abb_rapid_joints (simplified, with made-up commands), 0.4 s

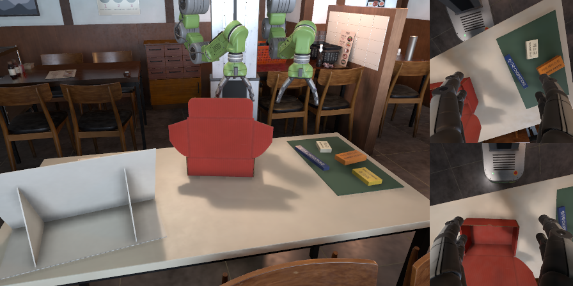R joints -30 -33 84 67 106 163 46, 381 -34 234, 0 0 -100, -1 100 0, 126, tips 19 -74 147, 18 74 146, -18 74 146, -18 -74 147. L joints 5 -39 91 62 116 153 7, 420 218 235, 0 1 -100, 26 97 1, 126, tips 18 74 147, 18 -74 147, -18 -74 147, -18 74 147. Torso joints 812. Base. Camera 1610 -116 622, -90 0 -44, 0 100 -1
T_ROB_R: MoveAbsJ [-29.8,-32.9,83.6,67.0,106.0,163.1,45.7], v10, fine, tool0;
T_ROB_R: g_MoveTo 126.1;
T_ROB_R: Set_thumb [18.7,-74.3,146.8];
T_ROB_R: Set_index [18.4,73.6,146.4];
T_ROB_R: Set_middle [-18.4,73.5,146.5];
T_ROB_R: Set_ring [-18.4,-74.1,146.8];
T_ROB_L: MoveAbsJ [4.7,-38.6,91.2,62.0,116.1,152.6,6.5], v10, fine, tool0;
T_ROB_L: g_MoveTo 126.1;
T_ROB_L: Set_thumb [18.2,74.2,147.0];
T_ROB_L: Set_index [18.4,-74.4,146.7];
T_ROB_L: Set_middle [-18.4,-73.8,146.9];
T_ROB_L: Set_ring [-18.4,73.6,146.7];
Set_torso [811.6];
Set_base [0.0,0.0,0.0];

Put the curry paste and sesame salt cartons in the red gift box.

T_ROB_R: MoveAbsJ [-29.3,-34.4,84.2,68.1,106.1,163.1,45.3], v400, fine, tool0;
T_ROB_R: Set_thumb [18.7,-74.2,146.9];
T_ROB_R: Set_index [18.4,73.0,146.5];
T_ROB_R: Set_middle [-18.4,73.0,146.6];
T_ROB_R: Set_ring [-18.4,-74.2,146.9];
T_ROB_L: MoveAbsJ [3.8,-39.7,91.8,62.8,115.5,153.0,7.0], v400, fine, tool0;
T_ROB_L: Set_thumb [18.2,74.1,147.0];
T_ROB_L: Set_index [18.4,-74.3,146.8];
T_ROB_L: Set_middle [-18.4,-73.7,146.9];
T_ROB_L: Set_ring [-18.4,73.1,146.7];
Set_base [34.6,88.7,4.8];
